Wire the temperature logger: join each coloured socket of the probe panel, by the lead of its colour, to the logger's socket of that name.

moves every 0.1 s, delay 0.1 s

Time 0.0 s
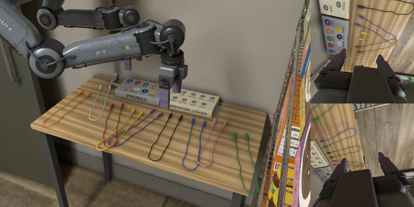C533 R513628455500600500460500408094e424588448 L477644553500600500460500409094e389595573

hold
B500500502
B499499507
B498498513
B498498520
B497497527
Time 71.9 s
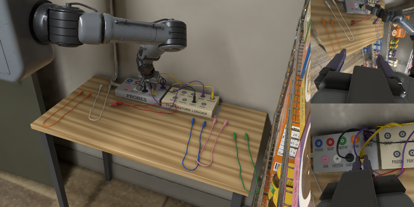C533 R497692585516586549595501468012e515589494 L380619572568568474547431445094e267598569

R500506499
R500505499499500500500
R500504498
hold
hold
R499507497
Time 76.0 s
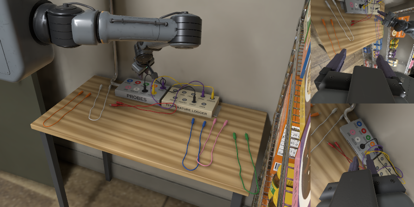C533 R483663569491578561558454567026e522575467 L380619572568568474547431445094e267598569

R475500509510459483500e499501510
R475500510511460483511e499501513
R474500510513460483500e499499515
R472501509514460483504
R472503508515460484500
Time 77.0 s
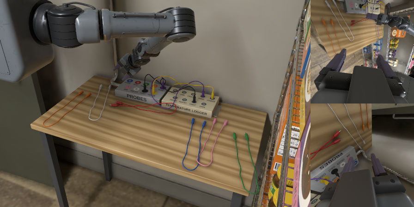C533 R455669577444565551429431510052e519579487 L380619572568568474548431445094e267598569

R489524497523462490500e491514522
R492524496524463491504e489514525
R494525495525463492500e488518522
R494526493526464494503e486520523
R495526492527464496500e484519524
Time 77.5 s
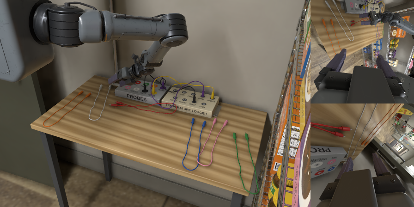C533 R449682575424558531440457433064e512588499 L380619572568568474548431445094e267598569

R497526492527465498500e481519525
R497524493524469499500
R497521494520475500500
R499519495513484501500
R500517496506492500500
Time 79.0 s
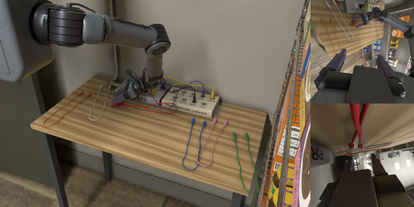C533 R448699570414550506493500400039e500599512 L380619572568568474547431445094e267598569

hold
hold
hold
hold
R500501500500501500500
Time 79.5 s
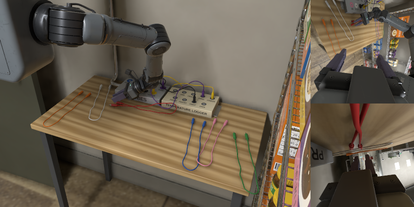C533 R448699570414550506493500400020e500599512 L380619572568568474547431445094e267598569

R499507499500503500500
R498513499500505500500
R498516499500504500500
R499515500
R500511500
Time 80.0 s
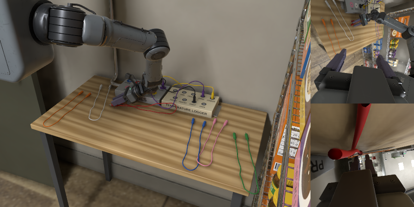C533 R447705570414550510488500401020e499605511 L380619572568568474548431445094e267598569

R500507500
R500503500
hold
R500501500500500500480
hold
hold
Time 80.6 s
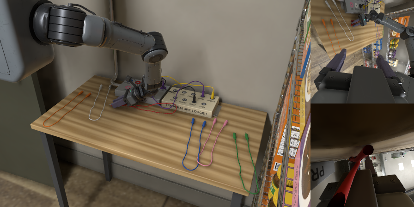C533 R447707570414550510488500401016e498606511 L380619572568568474547431445094e267598569

hold
hold
hold
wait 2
R501489500497504499500
R501477499493508499500
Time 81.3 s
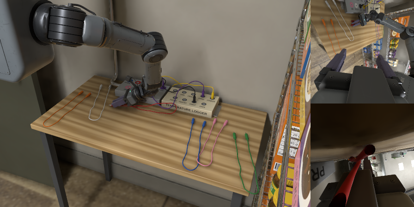C533 R447705570414550511486498401012e500604510 L380619572568568474548431445094e267598569

R503465498486516500500
R502459497478524501500
R502453496474530502500
R503449497472534503500
R506449498471535505500
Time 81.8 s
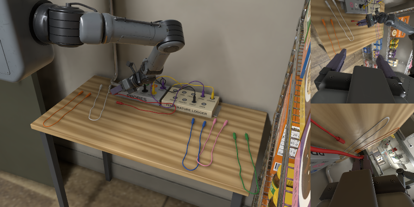C533 R449682569423558529443461427012e515588493 L380619572568568474547431445094e267598569

R510451500472536507500
R520458503473537509500
R530467506474537510500
R537478509475537511500
R541487511476538512500e503491484
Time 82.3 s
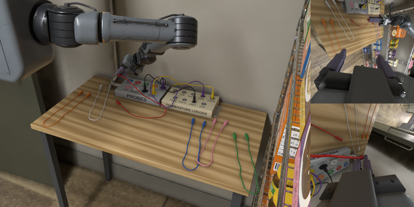C533 R462662571440566546428431505012e521579474 L380619572568568474547431445094e267598569

R542493511477539513500
R543496512478539514500
R544498513479540514500
R543498513481540515500
R544498514483540515500
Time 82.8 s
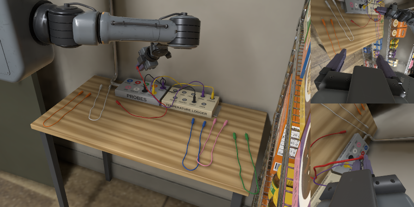C533 R485659578460573555478434572012e522578470 L380619572568568474547431445094e267598569

R545498514483540516500e499497505
R544498515485541517500e499497509
R544499515486542516500
R544504513487541516500
R544508514489542517500
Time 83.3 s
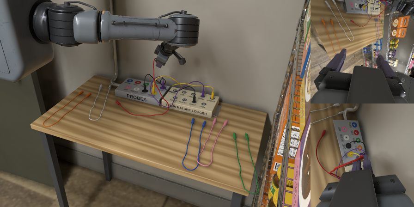C533 R510659585481580556556462573012e521578475 L380619572568568474547431445094e267597568

R540518513490542517500
R533528510491542517500
R523537507492543517500e493517522
R515543505493540515500
R507545503496526509500
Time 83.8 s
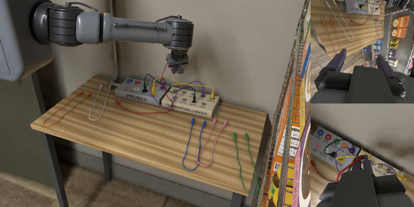C533 R526675591497586551599496512012e517586487 L380619572568568474548431445094e267598569

R502544501499511504500
R500536499
R500525499
R500512500
R500504500
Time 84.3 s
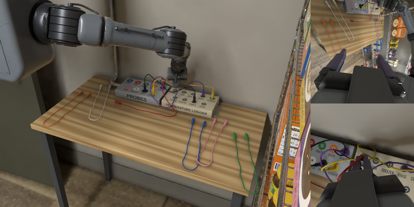C533 R527692591499586550600500502012e514595491 L380619572568568474548431445094e267598569

R500500500
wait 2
R500502500
R500503500
R499505500
R500505499499500500500
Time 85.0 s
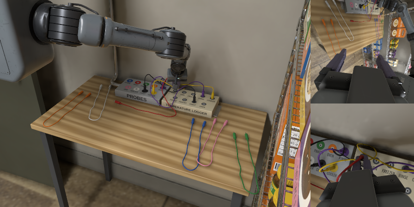C533 R527693591499586550600500502012e513596492 L380619572568568474547431445094e267598569

R500506499
R500505499
R500504499
hold
hold
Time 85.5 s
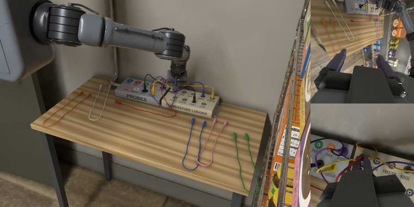C533 R527695591499587550600500502012e513597492 L380619572568568474547431445094e267598568

R500507497498500500500
R500512496
R500513494
R500514493497501500500
R500515492
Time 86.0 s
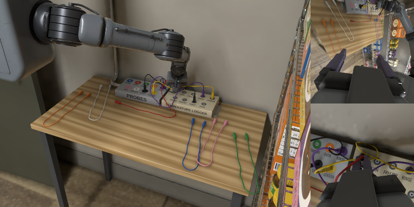C533 R527697591499587550600500502012e512598493 L380619573568568474547431445094e267598568

R500515492496500499500
hold
hold
R499511493
R499507496498501500500
R499504497499501500500e500498504
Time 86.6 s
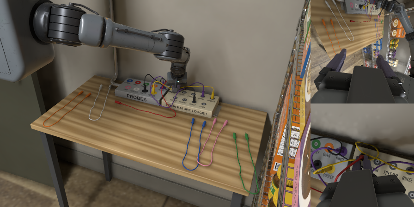C533 R527697591499587550600500502012e512598493 L380619573568568474547431445094e267598568

R500502499499500500500
R500501499499500500500
hold
hold
R500501499500500500514
hold
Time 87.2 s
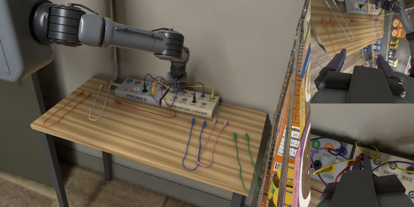C533 R527697591499587550600500502012e512597493 L380619572568568474547431445094e267598569

hold
hold
hold
hold
hold
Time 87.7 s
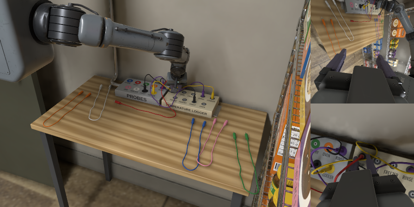C533 R527697591499587550600500502026e512597493 L380619572568568474547431445094e267598569

hold
R499494497
R500484491
R502473484
R501462478
R500455475500496499500
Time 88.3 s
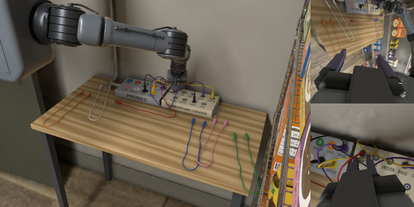C533 R527689585500587550600500502026e517591483 L380619572568568474547431445094e267598569

R501453473501490496500
R498454475503481492500
R491461479505468487500
R480471487507460483500
R468482495509459481500e502488484
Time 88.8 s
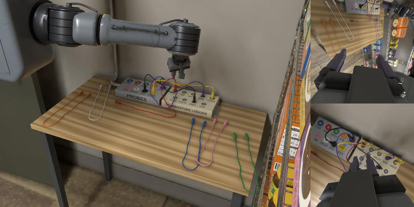C533 R524665572494584554591483537026e522580464 L380619572568568474547431445094e267598568

R461491501510459481503e501492493
R459497505511459481500e500500498
R458500507512460480508
R456501508513461480500
R455501508514461480513
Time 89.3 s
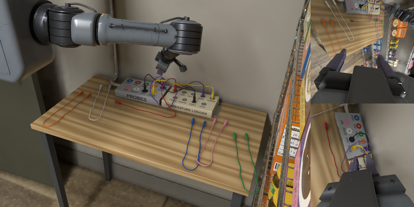C533 R502662574480577560529446579030e522579463 L380619572568568474547431445094e268598569

R455500508515462480500
R454499507516462480505
R452499507517462480500e499502515
R452500506519463480506e499501516
R451500506520463480500
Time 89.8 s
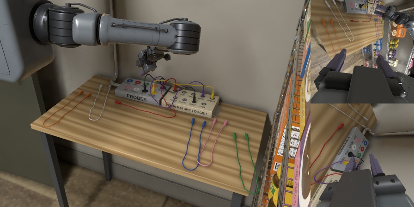C533 R477661578463569562452429551049e522581470 L380619572568568474547431445094e268598569

R453507504521464481505
R456516503523464482500
R465527501524465482505
R478536500525466482500
R488542499527467483504
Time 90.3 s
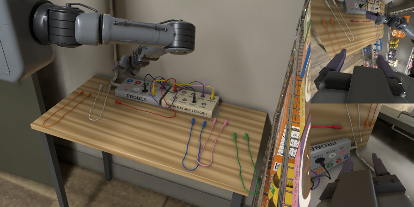C533 R454670580445560558418448476060e518588482 L380619572568568474548431445094e268598569

R494545497528467483500e488520525
R496543496527469485500
R498537497524474488500
R499532497518482491500
R500526498509491495500
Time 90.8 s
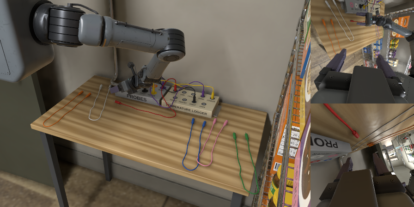C533 R451693578429551549440494420064e511600494 L380619572568568474548431445094e268598569

R500517500503497499500
R500508500
hold
hold
hold
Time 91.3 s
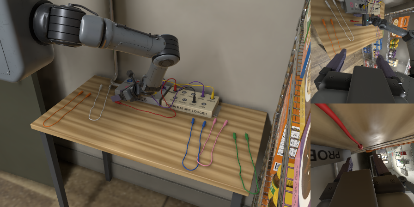C533 R451699578428550548444500417064e509603495 L380619572568568474547431445094e268598569

R500506500499500500460
R500513499
R500516499500499500500
R500515499
R500511500
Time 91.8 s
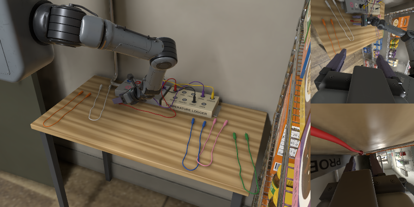C533 R451705577427550547445500416031e506607497 L380619572568568474548431445094e267598569

R500507500
hold
hold
R500501500500500500477
hold
hold
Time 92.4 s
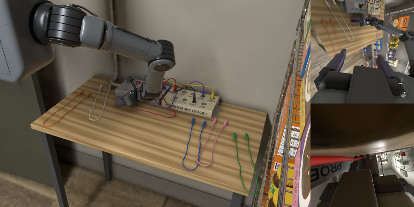C533 R451707578427550548445500416021e505609497 L380619572568568474547431445094e268598569

hold
hold
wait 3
R499489499502501497500
R499476499506502492500
R500464499513502483500
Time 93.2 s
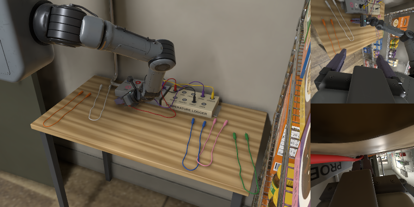C533 R451704577430551550444504417012e509604495 L380619572568568474548431445094e267598569

R499457499519502475500
R497449499520501467500e519460483
R496443499517501461500e514460489
R500441505512499458500e508461500
R505444512507497457500e500461517
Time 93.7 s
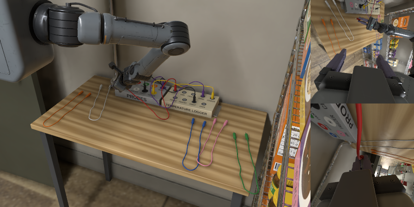C533 R450677577465563569462558428012e518583488 L380619572568568474547431445094e267598568

R517455526501495456500
R528467539495494456500
R535481549489493458500
R537493552483492461500
R535509549478491466500
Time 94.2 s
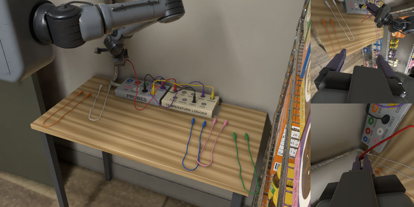C533 R463659595513576564525560424012e504563516 L380619572568568474547431445094e268598569

R531524544475490471500
R521541532473489477500
R511551521472488483500e432527546
R503551511481492491500e446531530
R499545505493497497500e468531514
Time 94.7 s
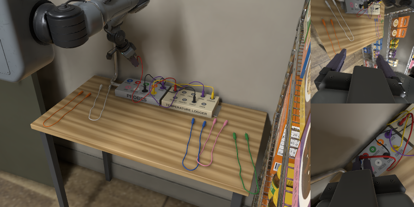C533 R476676614540586531558503419012e472572541 L380619572568568474548431445094e267598569

R500539499e484529505
R499529499
R498517500
hold
hold
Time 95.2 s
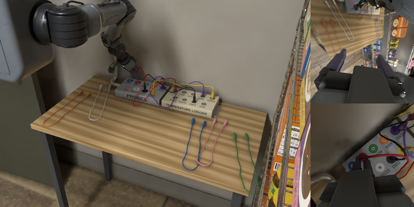C533 R475692614541587529559500419012e467582542 L380619572568568474548431445094e267598569

hold
R500501500
R500503500
R500505500
R500505500
R500505500
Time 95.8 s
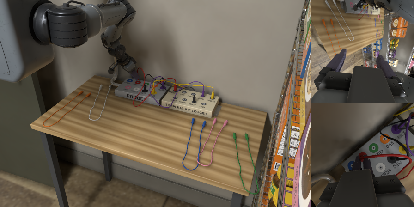C533 R475693614541587529559500419012e467583542 L380619572568568474548431445094e267598569

R499506499499500501500
hold
hold
R499502499500500500500
hold
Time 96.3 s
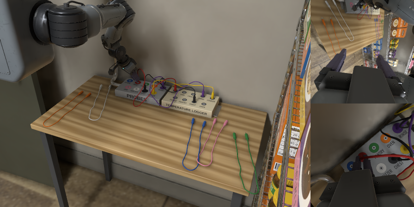C533 R475695614540587529559500419012e466584542 L380619572568568474547431445094e267598569

hold
R498506499499500501500
R497510498499500502500
R496512497499500502500
R495514496
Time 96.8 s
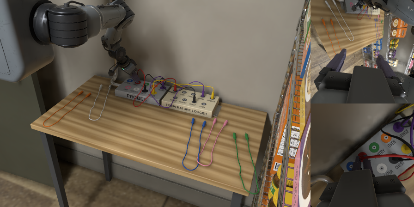C533 R475697614540587529559500419012e465586542 L380619572568568474547431445094e267598569

R494514496498500503500
R493515495
hold
R494515495
R495511496498499503500
R497507497499499502500
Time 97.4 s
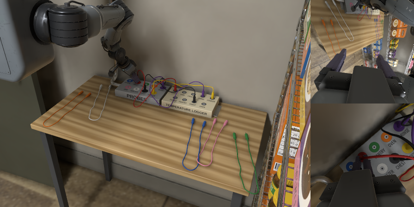C533 R475697614541587529558499419012e465586542 L380619573568568474547431445094e267598569

R498504499500499501500
R499502500
R499501500
hold
hold
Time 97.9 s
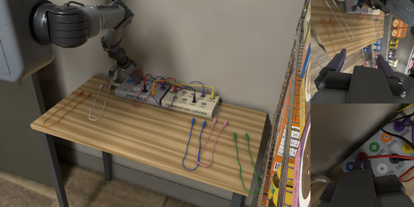C533 R475697614540587529559500419012e465586542 L380619572568568474547431445094e267598569

R499501500500500500514
hold
hold
hold
hold
R501500500
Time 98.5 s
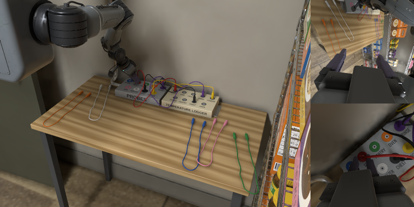C533 R475697614540587529559500419026e465586542 L380619572568568474547431445094e267598569

R498495498
R493485495
R488473492e507471501
R484464489
R481457485500501500500
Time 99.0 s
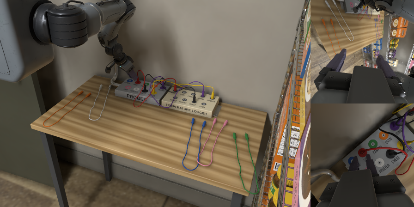C533 R470686610540587529559500419026e468575543 L380619572568568474547431445094e267598569

R478451483501503501500
R483450479506509502500
R495453472513517505500
R515465466517523507500
R534482464519524508500
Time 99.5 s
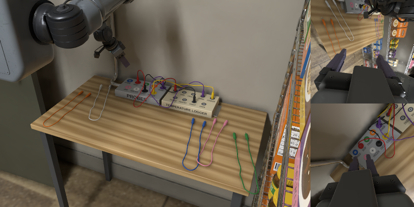C533 R466662597542584535538518410026e480557536 L380619572568568474547431445094e267598568

R545495464519524509503e553504462
R549500464519523510500e559517451
R550501464520522511507e558519441
R550501465520522511500
R549500465519521512512
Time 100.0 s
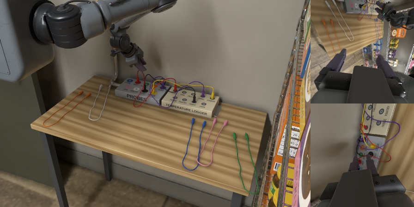C533 R492661577544577546492555417026e510562507 L380619572568568474547431445094e267598569

R549500465519520513500
R550499464520519514507
R549499464520518515500
R548499465520517516505e504521403
R548499466519517516500e493523411
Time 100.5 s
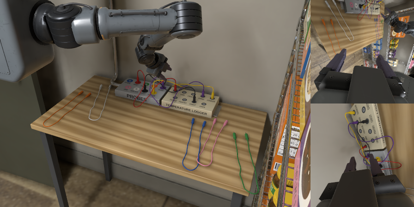C533 R519660558542570558449571452047e522570458 L380619572568568474547431445094e268598569

R548498465519516517505
R550498464519516517500
R550500465519515518504e485500455
R548504465518514519500
R542516468518514520505
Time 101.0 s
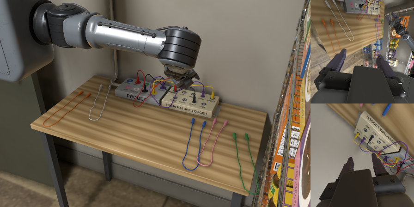C533 R546660539539562569418557495056e514574428 L380619572568568474547431445094e267597568

R533533475518514521500
R522547484518514522503
R512555493517513523500e515520547
R504555498516511522500e511531548
R500549499513509519500e503538536
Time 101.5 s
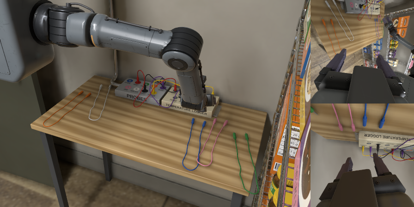C533 R557684531533553578406515529064e519582443 L380619572568568474548431445094e268598569

R499541499509507514500e498537526
R499531500
R500518500
hold
hold
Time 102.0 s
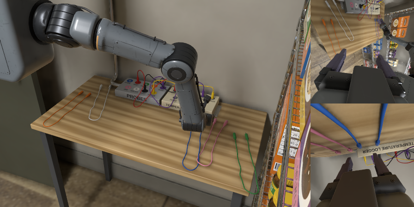C533 R557699530531550581407500536064e518594452 L380619572568568474548431445094e267598569

R500500500500500500500
hold
hold
R501507501500500500460
R502514501500501500460
R500517501500501500460
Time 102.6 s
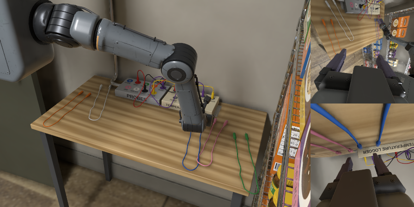C533 R557701530531550581407500536064e517597454 L380619572568568474547431445094e267598569

R500516500
R500512499500500500470
R500506500
R501502500
hold
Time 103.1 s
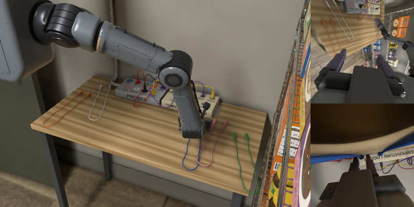C533 R557707530531550581407500536024e516602456 L380619572568568474548431445094e267598569

hold
R499500500500500500477
hold
hold
hold
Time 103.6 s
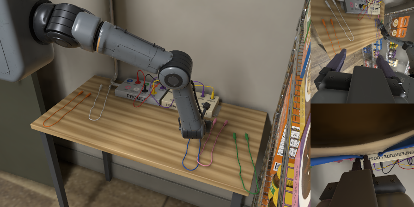C533 R557707530531550581407500536012e516602456 L380619572568568474547431445094e267598569

hold
hold
hold
R500489500501502503500
R500477500501505508500
